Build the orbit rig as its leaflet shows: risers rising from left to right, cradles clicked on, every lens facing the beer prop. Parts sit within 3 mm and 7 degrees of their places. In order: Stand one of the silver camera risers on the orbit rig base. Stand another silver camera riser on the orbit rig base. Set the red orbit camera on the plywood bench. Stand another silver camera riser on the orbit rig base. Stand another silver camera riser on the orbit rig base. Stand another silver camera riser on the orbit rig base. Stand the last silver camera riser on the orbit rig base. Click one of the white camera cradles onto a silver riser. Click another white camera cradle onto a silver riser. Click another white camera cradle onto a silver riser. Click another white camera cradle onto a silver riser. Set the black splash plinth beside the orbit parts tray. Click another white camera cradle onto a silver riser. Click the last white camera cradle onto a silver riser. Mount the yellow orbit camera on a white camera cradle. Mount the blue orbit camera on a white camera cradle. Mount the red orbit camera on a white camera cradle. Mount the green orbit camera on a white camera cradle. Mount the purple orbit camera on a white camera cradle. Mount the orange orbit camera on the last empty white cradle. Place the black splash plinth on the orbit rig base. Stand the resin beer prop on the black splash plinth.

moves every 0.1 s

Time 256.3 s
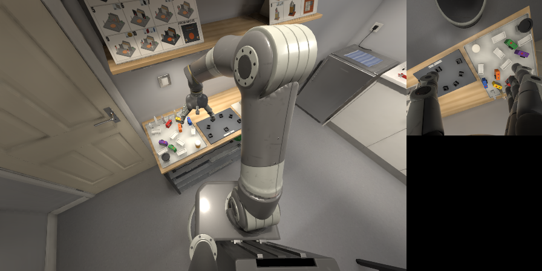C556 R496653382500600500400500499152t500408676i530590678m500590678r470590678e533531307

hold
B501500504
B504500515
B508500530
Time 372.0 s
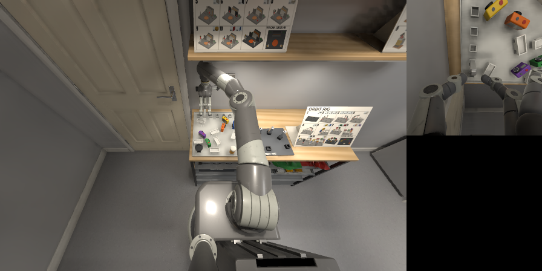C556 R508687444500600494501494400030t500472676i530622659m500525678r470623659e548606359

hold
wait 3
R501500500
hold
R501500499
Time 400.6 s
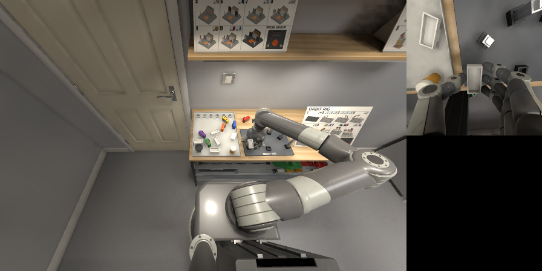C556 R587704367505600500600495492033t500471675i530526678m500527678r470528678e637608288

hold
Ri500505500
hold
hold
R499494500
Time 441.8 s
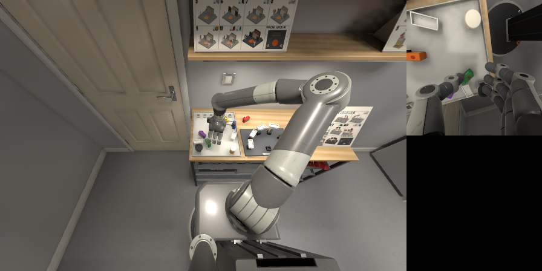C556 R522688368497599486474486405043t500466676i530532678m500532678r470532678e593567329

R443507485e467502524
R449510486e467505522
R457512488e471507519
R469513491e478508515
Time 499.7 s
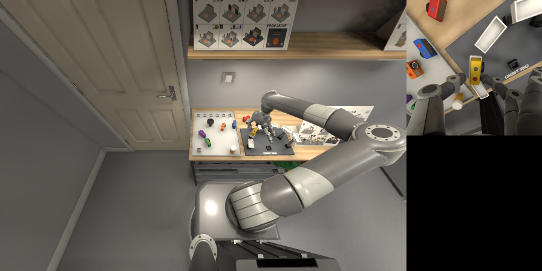C556 R592688385501600502581500441035t500470675i530622659m500528678r470624657e628585298

R492477511499498499500e492490509
R487481518498495498500
R482490527498491498500
R479500531498488497500
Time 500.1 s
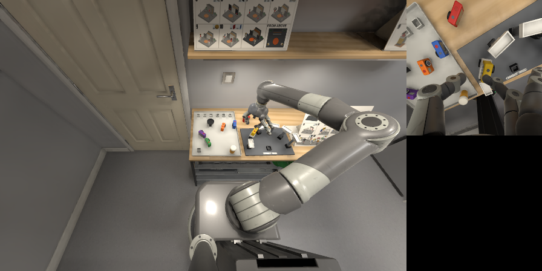C556 R586681394503600499587497450035t500470675i530622659m500528678r470625657e623582306

R475510535497484495500e478515544
R471517539497481494500e474523549
R470523541498482495500e470525548
R472526539499484495500i500504496e469527543
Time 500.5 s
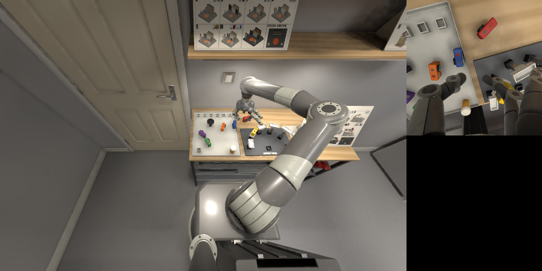C556 R574689411512599496596488475035t500470675i530622659m500528678r470625657e611591327

R477528532500488496500e474527533
R483527524501492497500e480525524
R491523514501496498500
R495517506
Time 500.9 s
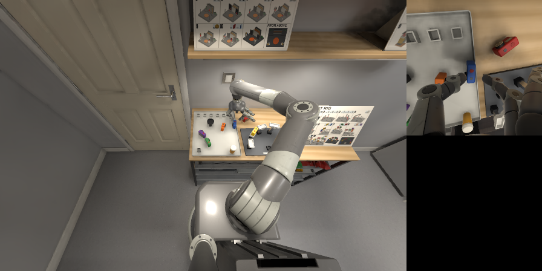C556 R567700420516599497598484486035t500470675i530622659m500528678r470625657e601602339

R499509502
hold
hold
hold
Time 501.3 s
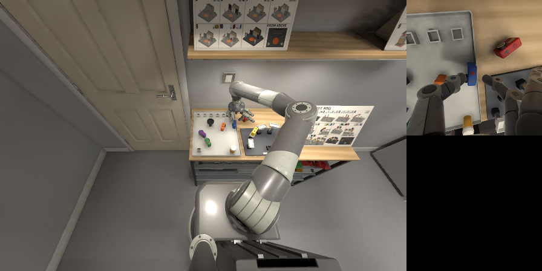C556 R567701420516599497598484486035t500470675i530622659m500528678r470625657e601603339

hold
R500506500
R500512499
R500515499
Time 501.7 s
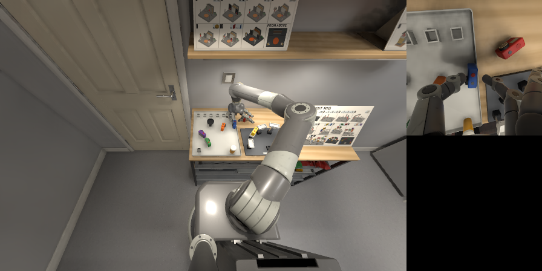C556 R567705420516599498598484486035t500470675i530622659m500528678r470625657e601604340

R501515500
R501512500501500500500
R500508500
R500505500
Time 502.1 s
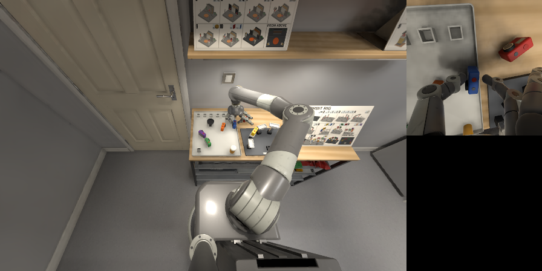C556 R567710420516599498598484485035t500470675i530622659m500528678r470625657e601607340

R500503500
hold
hold
Rt500503500i500503498m500496500
Rt500507500m500494500
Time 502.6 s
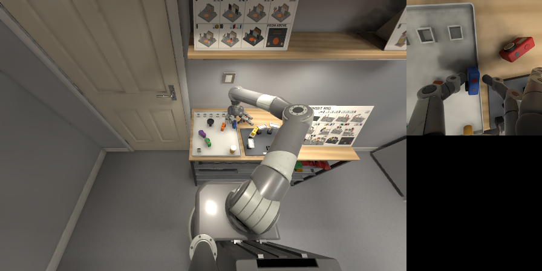C556 R567710420516599498598484485034t500470675i530623659m500528678r470625657e601608340

Rt500505499i500501499m500492498r500498502
Rt500501500i500501499m500498500r500501500
Rt500504501m500496501
Rt500503501m500498501
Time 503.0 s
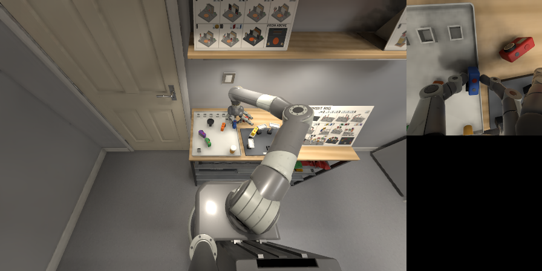C556 R567710420516599498598484485025t500474675i530624657m500522678r470625656e601608340

R500499500m500496501
R500497500t500505498i500499501m500492497r500499500
R500494500t500512495i500494505m500480492r500497503
R500490500t500517493i500493506m500474488r500493506
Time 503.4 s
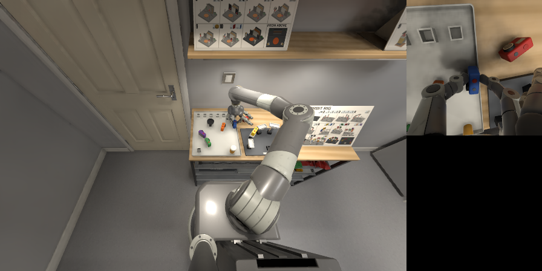C556 R567709420516599498598484485020t500476676i530623658m500519678r470621661e601607340

R500487500t500514494i500492506m500479490r500492506
R500488500t500515495i500492506m500478491r500491507
R500491500i500492506m500479492r500493505
R500495500i500492505r500493505
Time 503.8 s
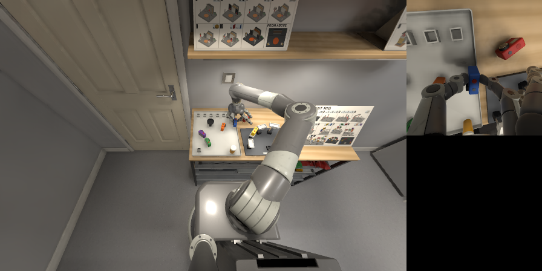C556 R567704420516599498598484485018t500477675i530613666m500519677r470612667e601604339

Ri500492505r500496503
R499500500t500514495i500492505m500479492r500496502
Rt500513495i500492505m500480492r500499501
Ri500492505m500481492
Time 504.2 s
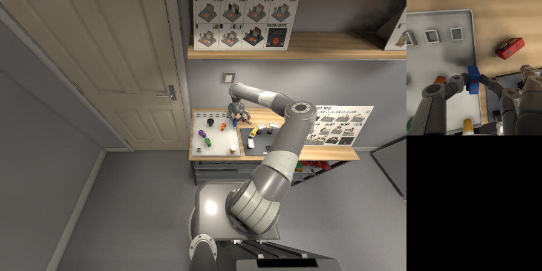C556 R567704420516599498598484485018t500477676i530604672m500519678r470605672e601604339

Rt500512496i500493503m500482493
hold
Ri500497501
R500497499i500497501
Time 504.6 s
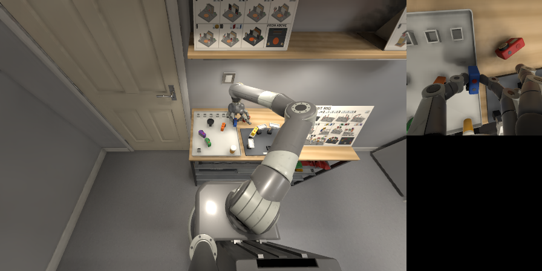C556 R567704420516599498598484485019t500477676i530597675m500519678r470606672e601604339

R501487498
R502475496500503500500t500511496m500483494
R504466489500510500500
R506464482499518500500e505469487
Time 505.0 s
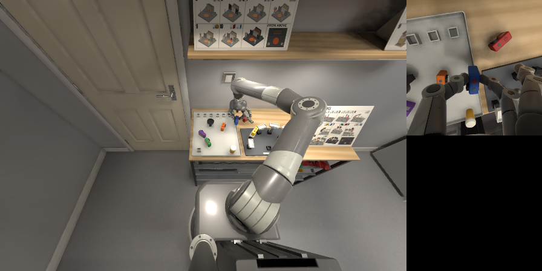C556 R568692417515599497596484475019t500477676i530595676m500519678r470606672e602595337

R509470476498528501500e505470485
R510479473498536501500e504470484
R510486474498540501500e503473485
R510491475498542501500e502475485
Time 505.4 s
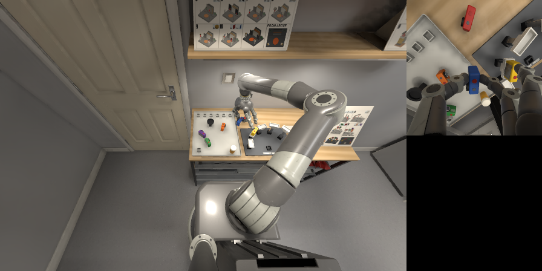C556 R572684405510599489568485428019t500477676i530595676m500519678r470606672e604582330

R509494477499542501500e503478484
R508494478499542502500e503480484
R509494478499542502500e504479482
R509494479499542502500e503478480
